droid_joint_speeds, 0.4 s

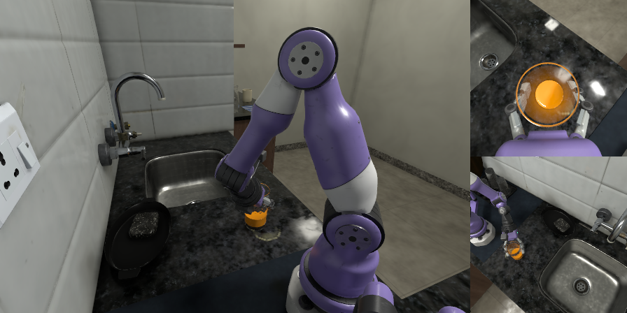R joints -3 16 143 45 16 76, 201 -170 64, 2 -68 -73, -100 -2 0, 62. Camera 39 317 442, 38 -82 -43, -91 -42 0

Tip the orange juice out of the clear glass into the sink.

[0.02, -0.14, -0.04, 0.04, 0.11, -0.15, 0.37]
